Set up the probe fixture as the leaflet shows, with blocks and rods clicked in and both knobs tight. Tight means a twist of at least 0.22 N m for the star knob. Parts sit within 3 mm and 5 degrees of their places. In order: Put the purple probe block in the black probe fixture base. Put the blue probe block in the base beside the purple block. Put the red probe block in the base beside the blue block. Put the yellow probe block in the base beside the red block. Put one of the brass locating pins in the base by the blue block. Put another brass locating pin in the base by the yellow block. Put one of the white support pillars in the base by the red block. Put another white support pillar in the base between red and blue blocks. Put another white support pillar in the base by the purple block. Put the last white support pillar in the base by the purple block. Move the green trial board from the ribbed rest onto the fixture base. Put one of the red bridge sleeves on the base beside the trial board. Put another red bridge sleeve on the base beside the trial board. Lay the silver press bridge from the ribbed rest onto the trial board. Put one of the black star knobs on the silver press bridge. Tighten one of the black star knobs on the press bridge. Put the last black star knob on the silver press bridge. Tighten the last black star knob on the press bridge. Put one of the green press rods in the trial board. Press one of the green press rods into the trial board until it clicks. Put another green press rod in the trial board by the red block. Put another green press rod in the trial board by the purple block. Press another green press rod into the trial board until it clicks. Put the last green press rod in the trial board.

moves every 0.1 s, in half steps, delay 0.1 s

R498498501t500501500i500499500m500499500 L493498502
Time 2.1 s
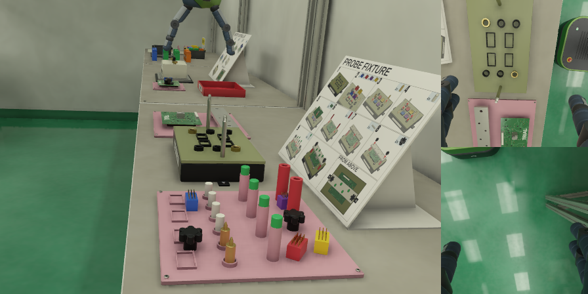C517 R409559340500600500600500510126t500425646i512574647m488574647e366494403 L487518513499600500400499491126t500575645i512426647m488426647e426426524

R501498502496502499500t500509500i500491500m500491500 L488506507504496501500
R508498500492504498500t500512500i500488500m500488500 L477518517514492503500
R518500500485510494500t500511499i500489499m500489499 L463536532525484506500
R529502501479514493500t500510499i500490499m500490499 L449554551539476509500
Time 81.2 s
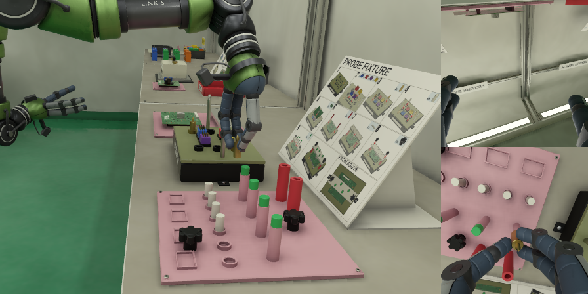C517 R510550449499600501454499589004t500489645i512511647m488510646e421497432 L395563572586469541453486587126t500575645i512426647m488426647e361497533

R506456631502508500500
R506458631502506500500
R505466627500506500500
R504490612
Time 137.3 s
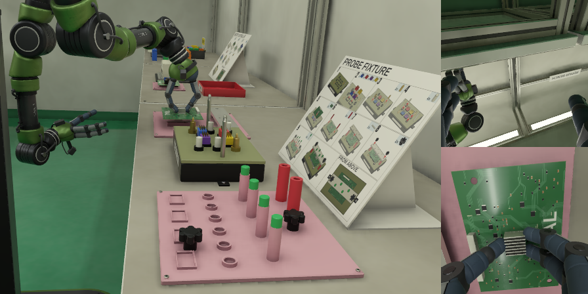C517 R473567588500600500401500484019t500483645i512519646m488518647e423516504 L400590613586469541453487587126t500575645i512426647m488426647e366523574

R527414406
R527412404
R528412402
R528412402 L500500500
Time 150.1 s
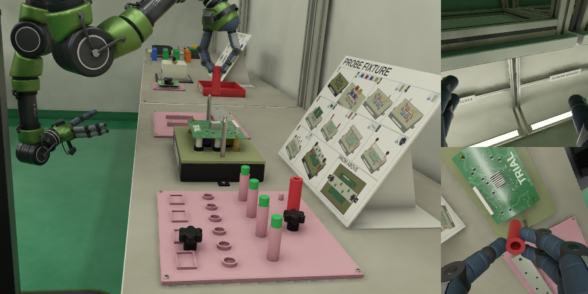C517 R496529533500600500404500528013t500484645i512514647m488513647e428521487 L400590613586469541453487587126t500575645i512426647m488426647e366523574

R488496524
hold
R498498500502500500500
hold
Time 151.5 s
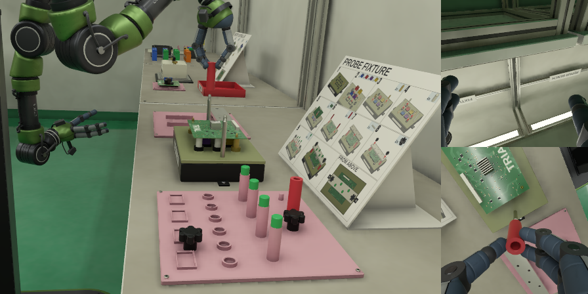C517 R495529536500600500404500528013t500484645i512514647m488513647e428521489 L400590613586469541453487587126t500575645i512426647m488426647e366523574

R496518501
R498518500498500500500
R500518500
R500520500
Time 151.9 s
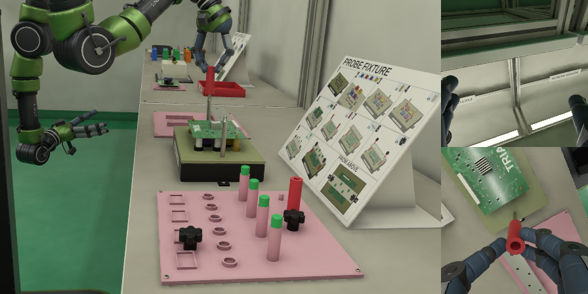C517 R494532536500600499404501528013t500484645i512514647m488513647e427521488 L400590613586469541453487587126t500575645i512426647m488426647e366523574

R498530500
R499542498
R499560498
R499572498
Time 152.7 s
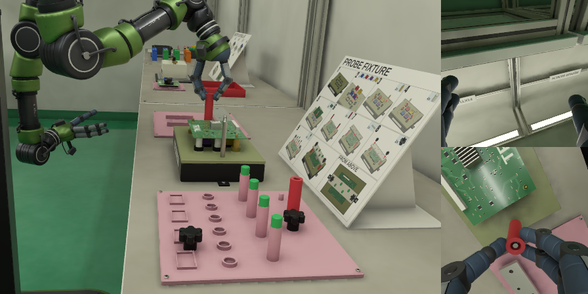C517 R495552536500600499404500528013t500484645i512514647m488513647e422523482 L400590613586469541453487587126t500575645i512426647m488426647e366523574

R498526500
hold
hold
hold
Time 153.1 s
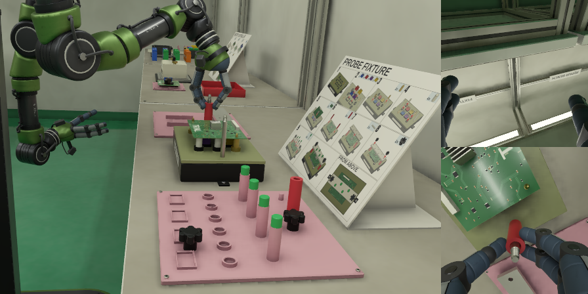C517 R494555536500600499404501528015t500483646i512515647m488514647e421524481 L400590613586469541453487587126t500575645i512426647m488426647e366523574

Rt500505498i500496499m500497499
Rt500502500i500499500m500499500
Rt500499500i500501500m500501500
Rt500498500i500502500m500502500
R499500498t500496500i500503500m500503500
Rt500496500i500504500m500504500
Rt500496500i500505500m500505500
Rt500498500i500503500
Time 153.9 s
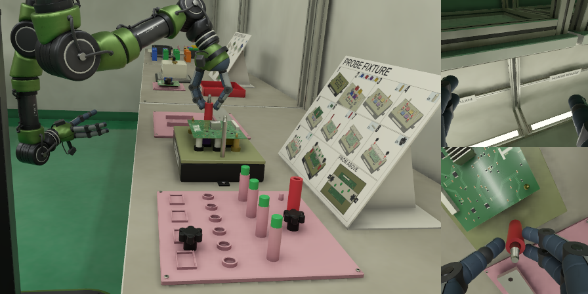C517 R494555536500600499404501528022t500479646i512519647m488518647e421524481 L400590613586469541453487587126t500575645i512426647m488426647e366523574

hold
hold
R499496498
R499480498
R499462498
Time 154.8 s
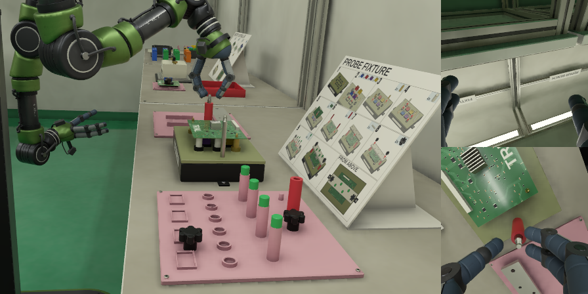C517 R496544531500600499404501528025t500478646i512520647m488520647e423523482 L400590613586469541453487587126t500575645i512426647m488426647e366523574

R533482407500506500500
R539498390500506500500
R543508379500508500500
R546512375500508500500
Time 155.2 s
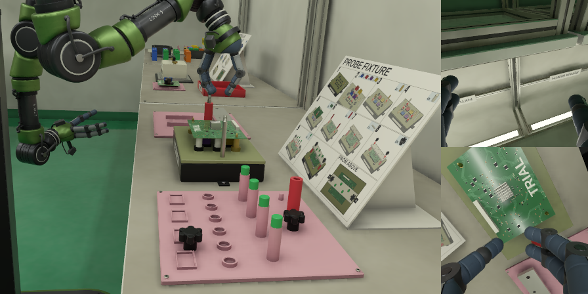C517 R502543516500600499405500531025t500478646i512520647m488520647e422524477 L400590613586469541453487587126t500575645i512426647m488426647e366523574

R547512373500510500500
R546514375500510500500
R544514375500510500500
R544514375499510498500
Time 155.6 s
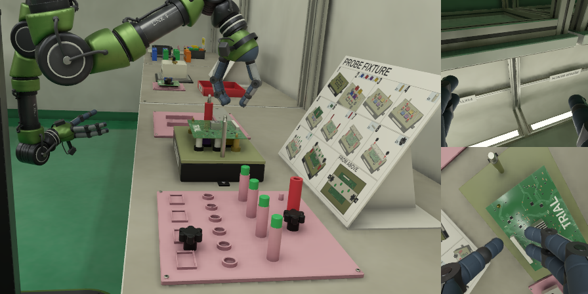C517 R511545494499600500407499536025t500478646i512520647m488520647e422525472 L400590613586469541453486587126t500575645i512426647m488426647e366523574

R544516375499510498500
R546518375499510498500
R546520375500510498500
R546522375500512500500
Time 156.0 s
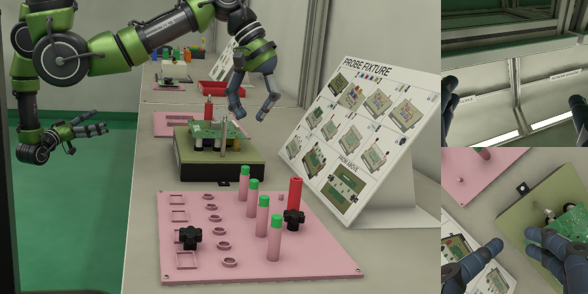C517 R519549473500600500409500542025t500478646i512520647m488520647e424524468 L400590613586469541453486587126t500575645i512426647m488426647e366523574

R544522377500510500500
R544522377498510500500
R544522377499508498500
R544524377499508498500
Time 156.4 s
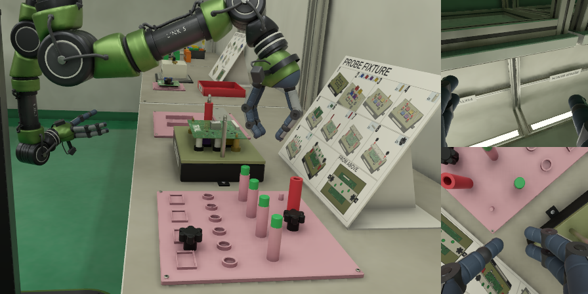C517 R528553450499600500412499548025t500478646i512520647m488520647e430523464 L400590612586469541453486587126t500575645i512426647m488426647e366523574

R543522383500508498500
R538520392
R531516415
R521512437498504500500
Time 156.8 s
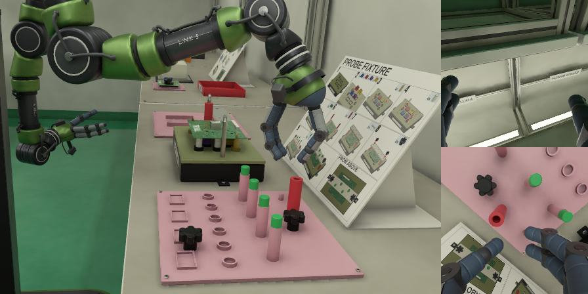C517 R534557434500600501414499550025t500478646i512520647m488520647e437521459 L400590612586469541453486587126t500575645i512426647m488426647e366523574

R513506464
hold
hold
hold
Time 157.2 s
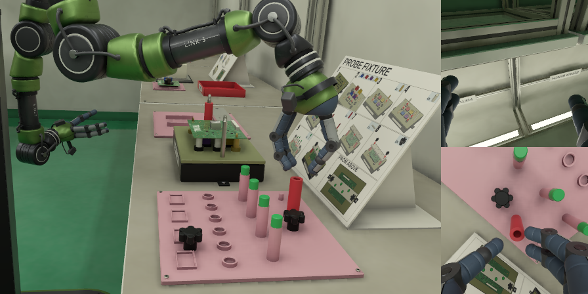C517 R536558429500600500414499551025t500478646i512520647m488520647e439520457 L400590612586469541453486587126t500575645i512426647m488426647e366523574

hold
hold
hold
R497496503
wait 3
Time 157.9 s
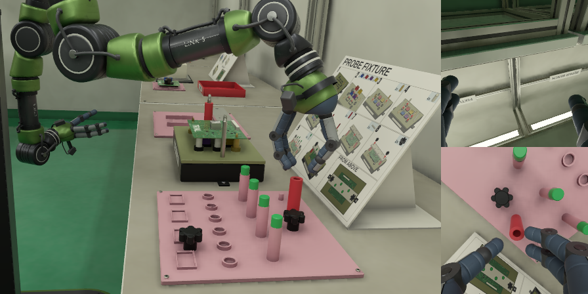C517 R536557429500600500414500552025t500478646i512520647m488520647e439520457 L400590612586469541453486587126t500575645i512426647m488426647e366523574

hold
R496510499
R496520501500498498500
R496532501
R496534501
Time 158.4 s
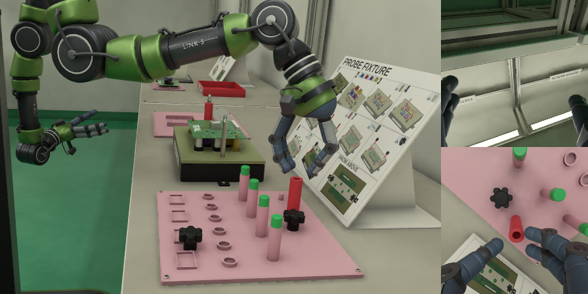C517 R536560429500600500414500551025t500478646i512520647m488520647e438520458 L400590612586469541453486587126t500575645i512426647m488426647e366523574

R496532499
R496526499
R498516500
hold
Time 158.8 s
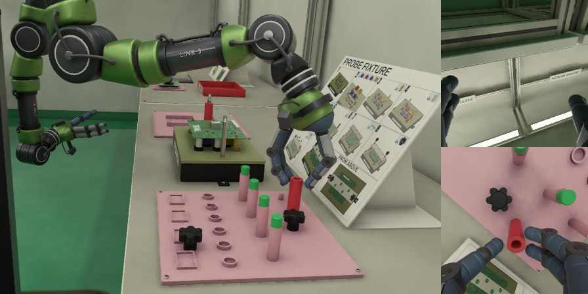C517 R536565429500600500414500551025t500478646i512520647m488520647e437521458 L400590612586469541453486587126t500575645i512426647m488426647e366523574

hold
hold
Rt500505500i500494500m500495500
Rm500494500
Rt500506500i500494500m500494500
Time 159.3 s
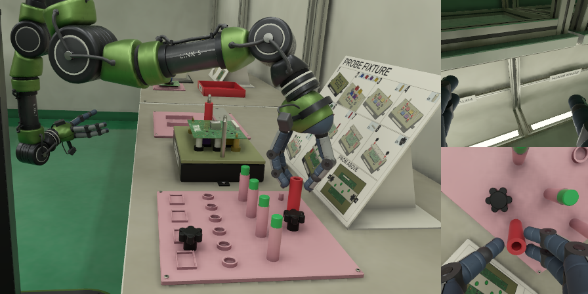C517 R536566429500600500414500551018t500481646i512517647m488517647e437521458 L400590612586469541453486587126t500575645i512426647m488426647e366523574

Rt500506500i500493500m500494500
Rt500501500i500498500m500494500
Rt500503499i500497499m500498499
Rt500506497i500495497m500496498
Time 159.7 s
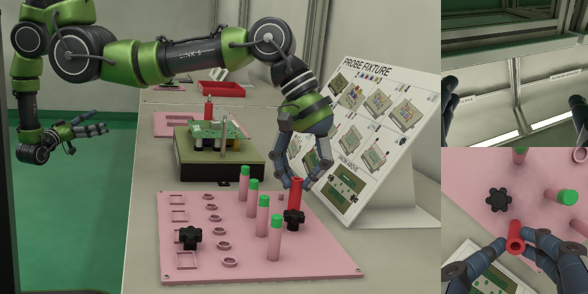C517 R536565429500600500414500551014t500483646i512514648m488514647e437521458 L400590612586469541453486587126t500575645i512426647m488426647e366523574

Rt500507497
R498496501t500508497i500494498m500495498
R498482501t500507498
R495466503
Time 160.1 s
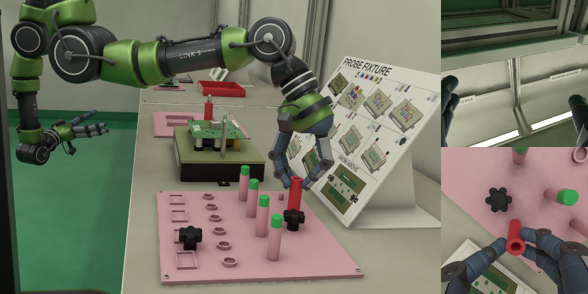C517 R536565429500600500414500551012t500484645i512514647m488514647e437521458 L400590612586469541453486587126t500575645i512426647m488426647e366523574

R488454516500502500500
R478450532
R462444557500506500500
R449438576500508500500
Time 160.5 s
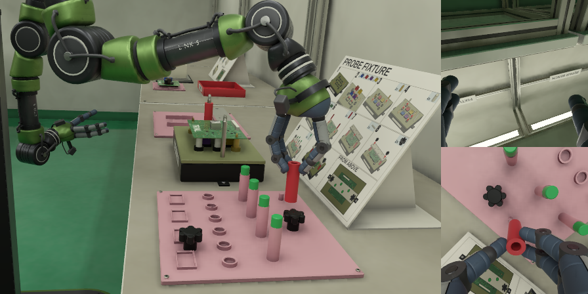C517 R532556436501600500415501553012t500484646i512514647m488514647e435521459 L400590612586469541453486587126t500575645i512426647m488426647e366523574

R438434588500510500500
R434430593500512500500
R434428595500512502500
R436428596500512502500
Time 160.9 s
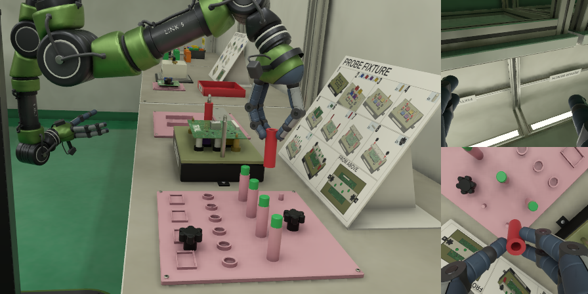C517 R521544451501600499419501558012t500484646i512514647m488514647e428524464 L400590612586469541453486587126t500575645i512426647m488426647e366523574

R436428596501512502500
R434430593501512502500
R437436592501512502500
R440444586501510502500
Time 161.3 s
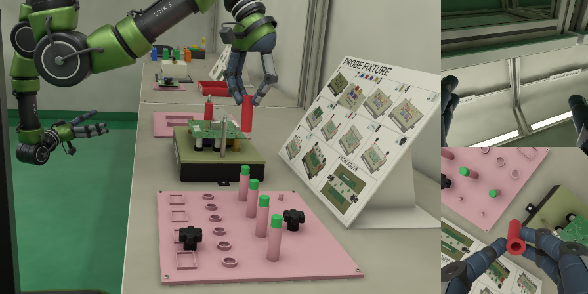C517 R512534465501600500422501563012t500484646i512514647m488514647e425524468 L400590612586469541453486587126t500575645i512426647m488426647e366523574

R452462573501508502500
R463478553
R478492532
hold
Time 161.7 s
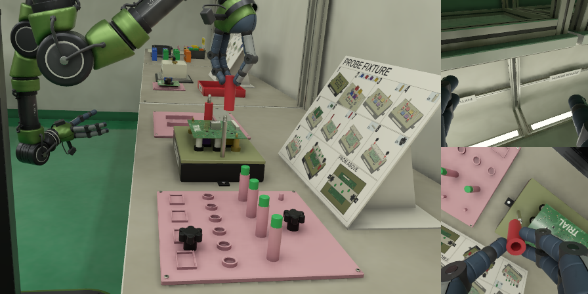C517 R505529475500600500425500566012t500484646i512514647m488514647e424524470 L400590613586469541453487587126t500575645i512426647m488426647e366523574

R495498503500500500500
R498498500
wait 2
R498506500502500500500
R499512498503500503500
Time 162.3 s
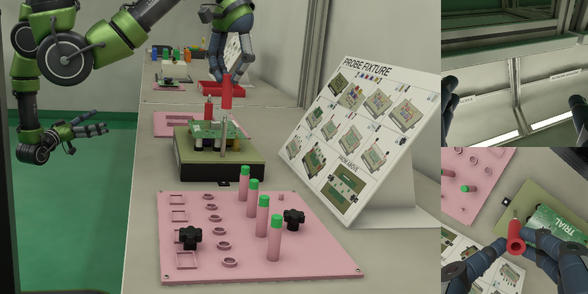C517 R504529476500600500425500566012t500484646i512514647m488514647e424524470 L400590613586469541453486587126t500575645i512426647m488426647e366523574

R499518498
R499520498
R498520500502500500500
R498520500
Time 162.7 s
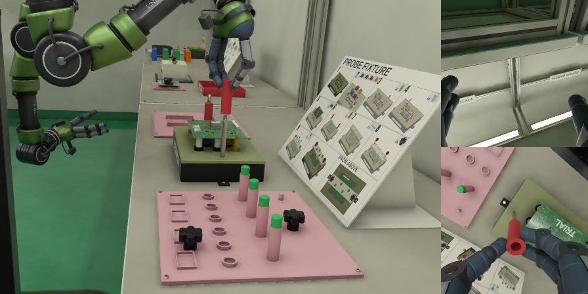C517 R504532476499600501425498566012t500484646i512514647m488514647e423525469 L400590613586469541453486587126t500575645i512426647m488426647e366523574

R498530500
R498542500
R498560500
R498572500
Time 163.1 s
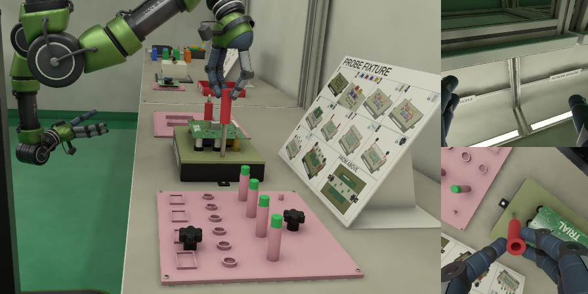C517 R504539476499600502425498566012t500484646i512514647m488514647e419525468 L400590613586469541453486587126t500575645i512426647m488426647e366523574

R498578500
R498576500
R498562500
R498546500
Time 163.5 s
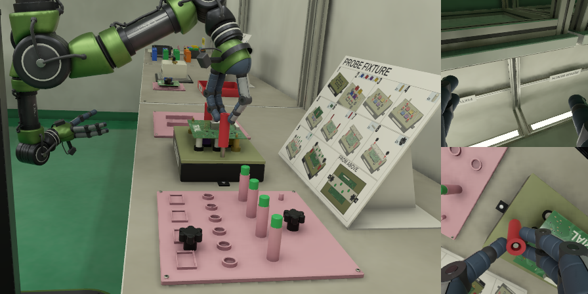C517 R504552476499600502425498566012t500484646i512514647m488514647e413526467 L400590613586469541453486587126t500575645i512426647m488426647e366523574

R498526500
hold
hold
hold
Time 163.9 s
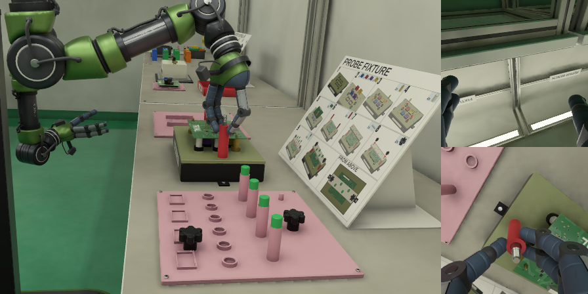C517 R504555476499600502425498566012t500484646i512514647m488514647e412526467 L400590613586469541453486587126t500575645i512426647m488426647e366523574

hold
hold
R499500498
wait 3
Rt500503499i500497499m500497499
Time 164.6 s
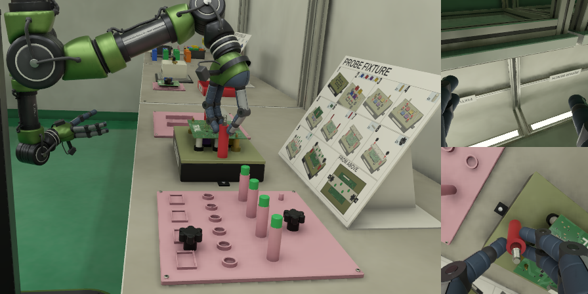C517 R504555476499600502425498566014t500483646i512515648m488515647e412526467 L400590613586469541453486587126t500575645i512426647m488426647e366523574

Rt500501500i500499500m500499500
Rt500498500i500502500m500502500
Rt500497500i500503500m500503500
Rt500496500i500504500m500504500
Rt500493500i500508500m500508500
Rt500486500i500515500m500515500
Rt500479499i500521499m500521499
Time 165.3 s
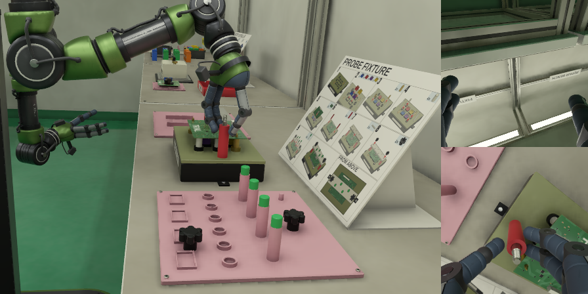C517 R504555476499600502425498566031t500475646i512523648m488523647e412526467 L400590613586469541453486587126t500575645i512426647m488426647e366523574

Rt500484499
hold
Rt500497500m500504500
Ri500501500
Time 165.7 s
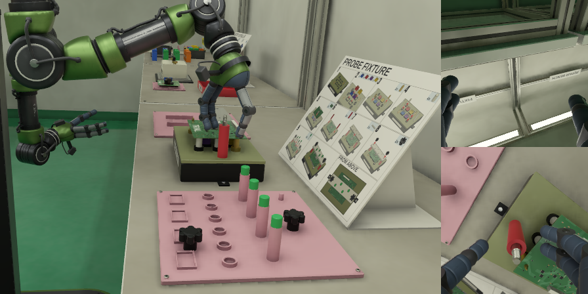C517 R504555476499600502425498566063t500459645i512540647m488539647e412526467 L400590613586469541453486587126t500575645i512426647m488426647e366523574

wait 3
R500498500
R500488500
R500472500
R500460510
R500462527500498500500
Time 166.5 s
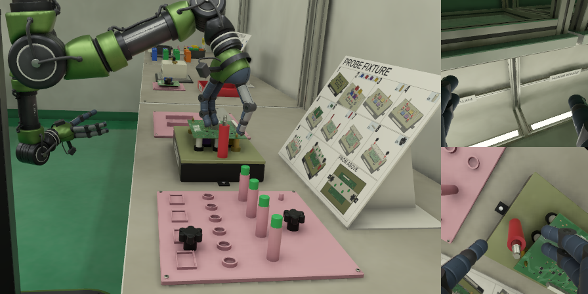C517 R504552476499600502425498566063t500459645i512540647m488539647e413526467 L400590613586469541453486587126t500575645i512426647m488426647e366523574

R499468557500492500500
R499476588500486500500
R499478615500482500500
R499480631500478500500
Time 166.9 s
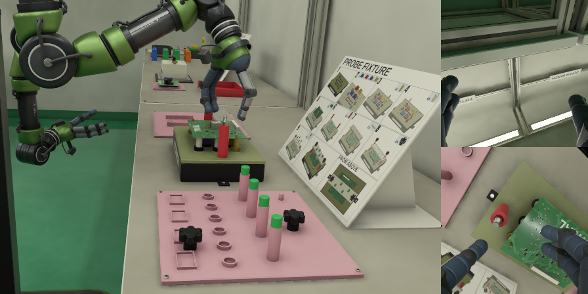C517 R504547489499600501421498561063t500459645i512540647m488539647e417525470 L400590612586469541453486587126t500575645i512426647m488426647e366523574

R502480638500474500500
R501480640500470500500
R499480640500468500500
R499480640500468500500
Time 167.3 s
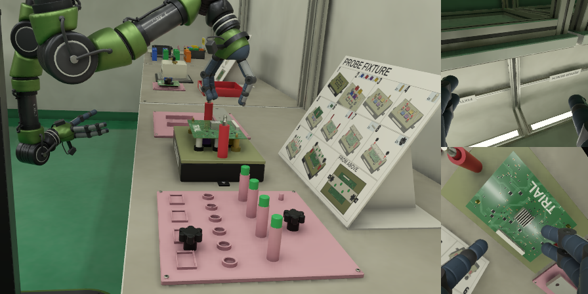C517 R505544513499600500412499547063t500459645i512540647m488539647e424524477 L400590613586469541453487587126t500575645i512426647m488426647e366523574

R499484640502466500500
R499492640502464499500
R500506638502464499500
R499526633500466498500
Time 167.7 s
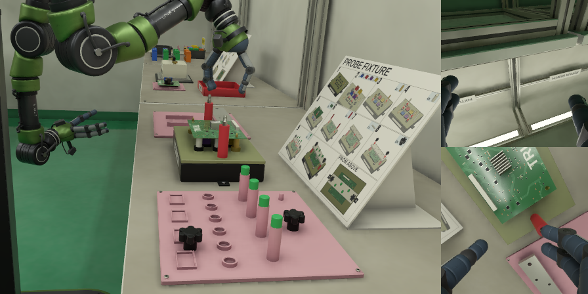C517 R505543537499600500404499528063t500459645i512540647m488539647e430520488 L400590613586469541453487587126t500575645i512426647m488426647e366523574

R499542631500468498500
R500552630502468499500
R500554628502468499500
R500556628502470500500
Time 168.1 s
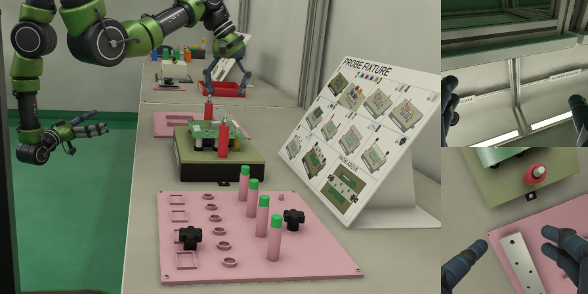C517 R505550560500600499400500509063t500459645i512540647m488539647e434516498 L400590613586469541453487587126t500575645i512426647m488426647e366523574

R500556628502472499500
R500556628502474499500
R499556623502476499500
R501552617502480499500
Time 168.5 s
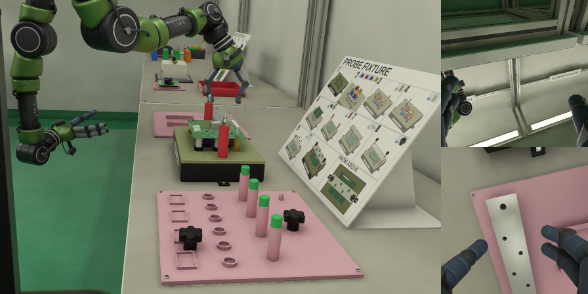C517 R505560582500600499400499493063t500459645i512540647m488539647e438508510 L400590613586469541453487587126t500575645i512426647m488426647e366523574

R500546601502484499500
R500534578502488499500
R499522549
R498510524
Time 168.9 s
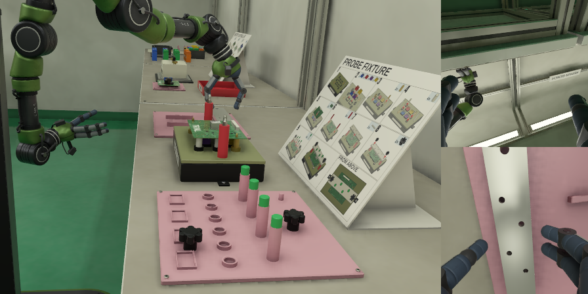C517 R505567597500600499401500485063t500459645i512540647m488539647e442498522 L400590613586469541453487587126t500575645i512426647m488426647e366523574

hold
hold
hold
hold
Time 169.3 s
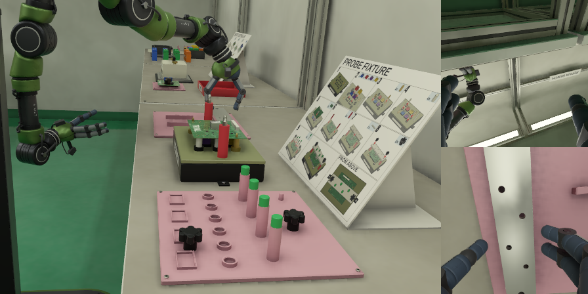C517 R505568598500600500401500484063t500459645i512540647m488539647e442497523 L400590613586469541453487587126t500575645i512426647m488426647e366523574

hold
hold
R501498496
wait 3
R496508499
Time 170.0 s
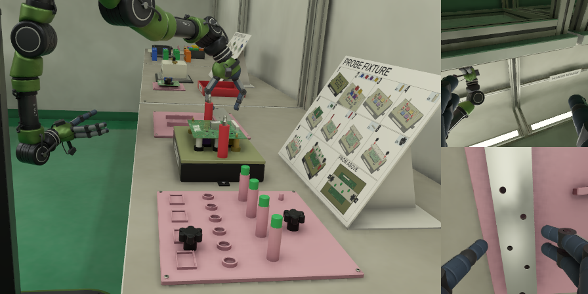C517 R505568598500600500401500484063t500459645i512540647m488539647e443497523 L400590613586469541453487587126t500575645i512426647m488426647e366523574

R494520499502498500500
R494530499
R497534497
R499530498
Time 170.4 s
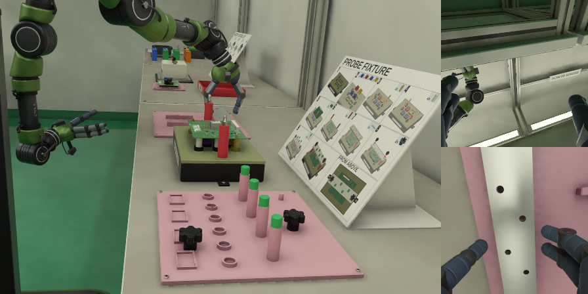C517 R505573598500600500401500484063t500459645i512540647m488539647e443496524 L400590613586469541453487587126t500575645i512426647m488426647e366523574

R499526498
hold
hold
hold
